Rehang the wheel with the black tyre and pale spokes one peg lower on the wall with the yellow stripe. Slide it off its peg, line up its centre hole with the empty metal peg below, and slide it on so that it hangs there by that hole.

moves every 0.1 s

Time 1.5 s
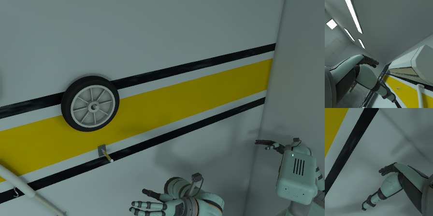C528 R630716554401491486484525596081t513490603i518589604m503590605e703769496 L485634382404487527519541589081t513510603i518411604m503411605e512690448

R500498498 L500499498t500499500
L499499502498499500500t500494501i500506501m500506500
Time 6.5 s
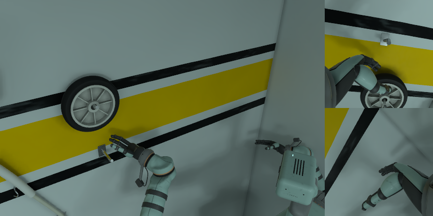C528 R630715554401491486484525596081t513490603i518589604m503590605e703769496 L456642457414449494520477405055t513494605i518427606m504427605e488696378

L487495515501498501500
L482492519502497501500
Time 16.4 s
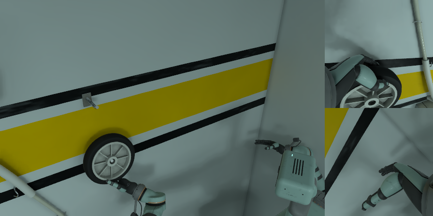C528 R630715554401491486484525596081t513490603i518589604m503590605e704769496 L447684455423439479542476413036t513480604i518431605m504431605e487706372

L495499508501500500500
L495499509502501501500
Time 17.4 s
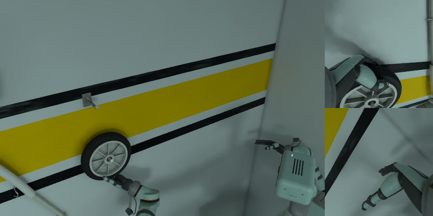C528 R630715554401491486484525596081t513490603i518589604m503590605e704770496 L443686462426438475543484411036t513480604i518431605m504431605e485711381

hold
hold
L501499499500500501500t501477493i500513499m500508499
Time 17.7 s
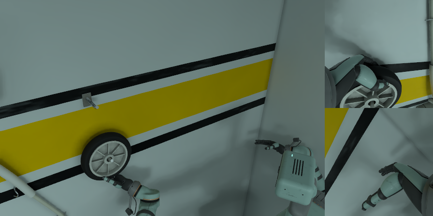C528 R630715554401491486484525595081t513490603i518589604m503590605e704770496 L442686462426438475543484411037t513480604i518431605m504431605e485711381

Lt499500500i500501500m500501500
Lt500501500i500499500m500499500
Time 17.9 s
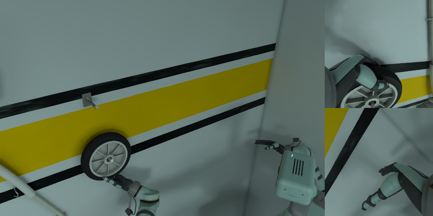C528 R630715554401491486484525595081t513490603i518589604m503590605e704770496 L443686462426437475543484411039t513482605i518430605m504430605e485712381

Lt500501500i500498500m500498500
Lt500501500i500498500m500498500
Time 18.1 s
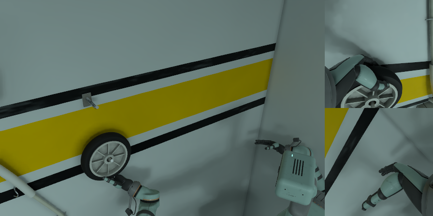C528 R630715554401491486484525595081t513490603i518589604m503590605e704770496 L443686462426437475543484411042t513483605i518429605m504429605e485712381

Lt500501500i500498500m500497500
Lt500511499i500492500m500492500
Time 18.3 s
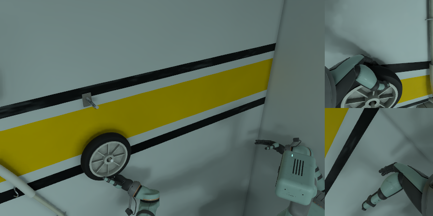C528 R630715554401491486484525595081t513490603i518589604m503590605e704770496 L443686462426437475543484411044t513484605i518427605m504427605e485712381

Lt500511499i500491500m500491500
Lt500509500i500492500m500492500
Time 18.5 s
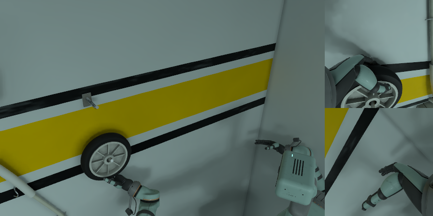C528 R630715554401491486484525595081t513490603i518589604m503590605e704770496 L443686462426437475543484411058t513492604i518421605m504421605e485712381

Li500499500m500499500
L500502499500501499500i500504500m500503500
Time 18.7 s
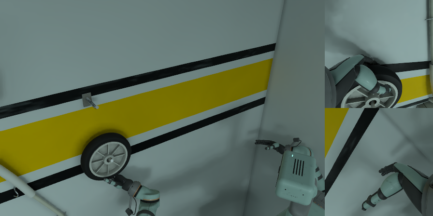C528 R630715554401491486484525596081t513490603i518589604m503590605e704770496 L443686462426437476543484411062t513494605i518420605m504420605e485712381

L500507499499501499500i500506500m500505500
L501510498499501499500i500506500m500506500
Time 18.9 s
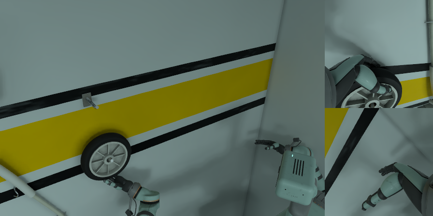C528 R630716554401491486484525595081t513490603i518589604m503590605e704770496 L443688462425438477542483411058t513494605i518424605m504423605e485712380

L501512497499502499500i500505500m500505500
L501514496498503499500m500504500
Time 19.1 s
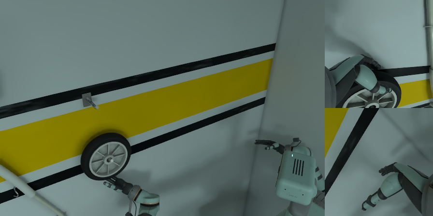C528 R630716554401491486484525595081t513490603i518589604m503590605e704770496 L443692462424438479540482410055t513494605i518427605m504426605e485712379

L502516495498503499500
L504518492498503499500
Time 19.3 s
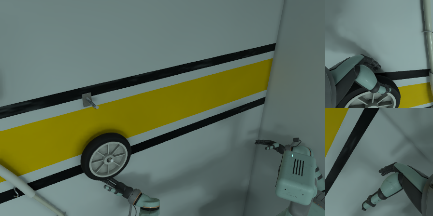C528 R630715554401491486484525596081t513490603i518589604m503590605e704770496 L443696461423438482538480410054t513494605i518428605m504427605e485713377

L506521488497504498500t500499500
L511520481497504498500
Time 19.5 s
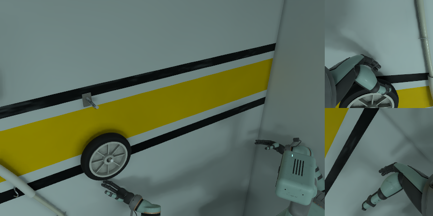C528 R630716554401491486484525595081t513490603i518589604m503590605e704770496 L444701458422439486535477409054t513494605i518428605m504427605e486712373

L516516474
L518510471
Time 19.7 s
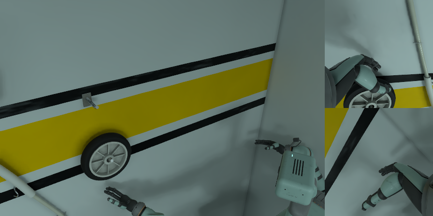C528 R630715554401491486484525596081t513490603i518589604m503590605e704770496 L448704453421440487533476409053t513493605i518428605m504428605e488709368

L518505472
L516503476
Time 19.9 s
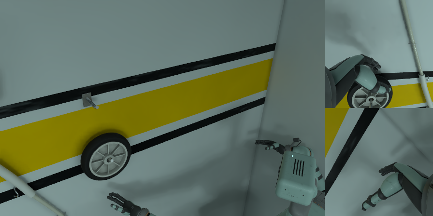C528 R630715554401491486484525596081t513490603i518589604m503590605e704770496 L452706447421439487533476409053t513493605i518428605m504428605e491706363

L512501482
L507499489
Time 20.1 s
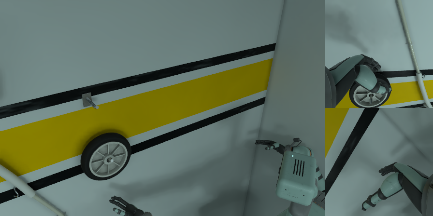C528 R630715554401491486484525596081t513490603i518589604m503590605e704770496 L454706443421439487533476409053t513493605i518428605m504428605e493702360

hold
L500499499
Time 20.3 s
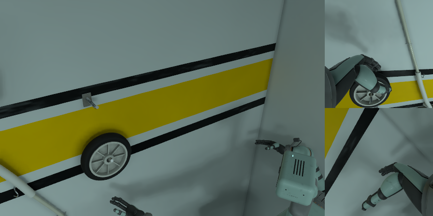C528 R630715554401491486484525596081t513490603i518589604m503590605e704770496 L454706443421440487533476409053t513493605i518428605m504428605e494701360

L500499499
hold
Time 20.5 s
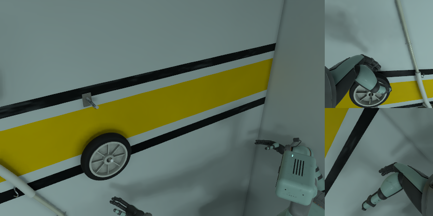C528 R630716554401491486484525595081t513490603i518589604m503590605e704770496 L454706443421440487534476409053t513493605i518428605m504428605e494702360

hold
hold
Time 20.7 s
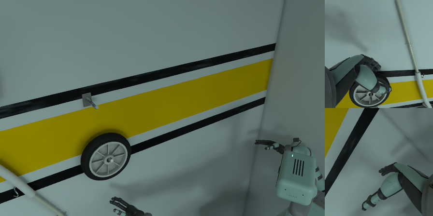C528 R630715554401491486484525596081t513490603i518589604m503590605e704770496 L454706443421439487534476409053t513493605i518428605m504428605e494702360

hold
hold
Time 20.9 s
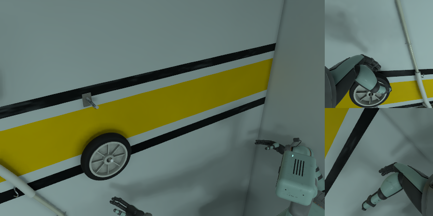C528 R630715554401491486484525596081t513490603i518589604m503590605e704770496 L454706443422439487534476409053t513493605i518428605m504428605e494702360

hold
hold
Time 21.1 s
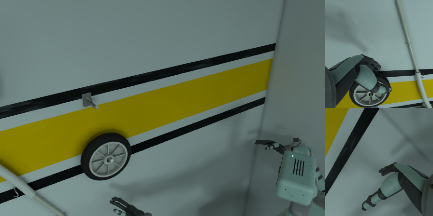C528 R630715554401491486484525596081t513490603i518589604m503590605e704770496 L454706443421439487534476409053t513493605i518428605m504428605e494702360

done
